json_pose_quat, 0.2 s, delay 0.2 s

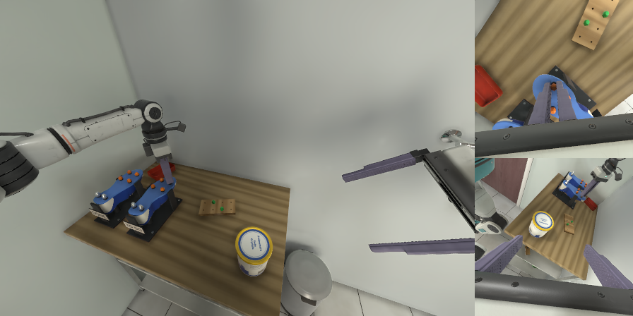R 424 -170 271, 8 78 -62, 91 20 36, 128. L 551 387 127, 0 0 -100, -68 -73 0, 12. Base. Camera 156 21 534, 81 20 -55, 24 -97 0
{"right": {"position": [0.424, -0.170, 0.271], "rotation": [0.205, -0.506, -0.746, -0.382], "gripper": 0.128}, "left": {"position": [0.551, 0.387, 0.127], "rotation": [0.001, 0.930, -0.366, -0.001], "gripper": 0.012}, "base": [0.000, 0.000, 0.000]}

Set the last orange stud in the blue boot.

{"left": {"position": [0.551, 0.387, 0.122], "gripper": 0.009}}
